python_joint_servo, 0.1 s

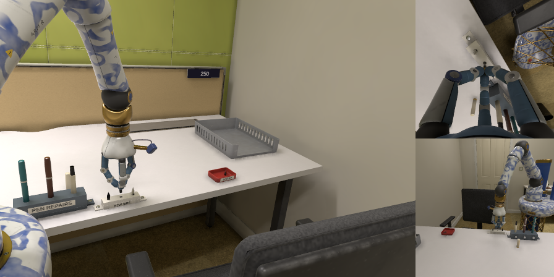R joints 21 41 7 108 -10 31 -153, 500 -120 67, 2 -1 -100, -83 56 -3, 3, tips 0 -10 145, 7 4 146, -9 4 146. Torso joints 531. Base. Camera -268 -325 495, 94 -4 -34, -1 -100 9
arm.servo_j([0.359, 0.710, 0.121, 1.877, -0.168, 0.536, -2.675])
arm.gripper.move(0.003)
arm.move_thumb(0.000, -0.010, 0.145)
arm.move_index(0.007, 0.004, 0.146)
arm.move_middle(-0.009, 0.004, 0.146)
torso.move(0.531)
base.move(0.000, 0.000, 0.000)

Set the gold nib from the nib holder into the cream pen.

arm.servo_j([0.369, 0.676, 0.131, 1.877, -0.165, 0.573, -2.680])
arm.gripper.move(0.000)
arm.move_thumb(0.000, -0.004, 0.142)
arm.move_index(-0.002, -0.001, 0.141)
arm.move_middle(0.000, 0.000, 0.140)
